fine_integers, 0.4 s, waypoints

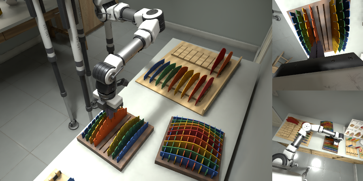R 585 -461 949, 0 0 -100, 100 -7 0, 1. Base. Camera 965 -888 1631, -37 62 -69, 85 52 1
58478,-46150,94916,23017,21372,62,105,0,0,0

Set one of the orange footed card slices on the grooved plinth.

58455,-46161,94358,23031,21378,-65,1105,-4,-5,0
